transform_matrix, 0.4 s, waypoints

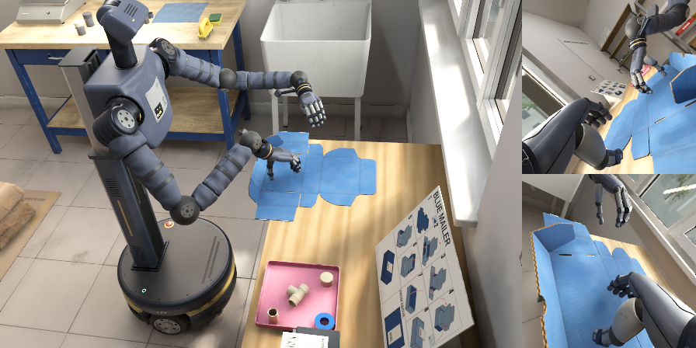R 536 -20 813, 7 -2 -100, 80 60 4, 74, tips 15 2 124, 21 91 125, 4 92 125, -12 92 122, -28 94 108. L 637 200 867, 34 -54 -77, -15 78 -61, 55, tips 15 -12 124, 21 -82 126, 4 -82 125, -12 -82 122, -28 -84 109. Base. Camera 742 -1330 1961, -16 74 -65, 99 14 -9
right matrix: -0.598 0.798 0.069 0.536 0.799 0.601 -0.021 -0.020 -0.059 0.043 -0.997 0.813; gripper: 0.074; thumb: 0.015 0.002 0.124; index: 0.021 0.091 0.125; middle: 0.004 0.092 0.125; ring: -0.012 0.092 0.122; little: -0.028 0.094 0.108
left matrix: -0.927 -0.147 0.344 0.637 -0.323 0.778 -0.538 0.200 -0.188 -0.610 -0.769 0.867; gripper: 0.055; thumb: 0.015 -0.012 0.124; index: 0.021 -0.082 0.126; middle: 0.004 -0.082 0.125; ring: -0.012 -0.082 0.122; little: -0.028 -0.084 0.109
base: 0.000 0.000 0.000

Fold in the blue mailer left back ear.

right matrix: -0.387 0.918 0.082 0.531 0.919 0.391 -0.045 -0.026 -0.074 0.058 -0.996 0.805; gripper: 0.075; index: 0.021 0.092 0.125; ring: -0.012 0.093 0.122; little: -0.028 0.095 0.107
left matrix: -0.911 -0.051 0.409 0.655 -0.330 0.686 -0.649 0.194 -0.248 -0.726 -0.642 0.832; gripper: 0.058; thumb: 0.015 -0.010 0.124; index: 0.021 -0.084 0.126; ring: -0.012 -0.084 0.122; little: -0.028 -0.085 0.109
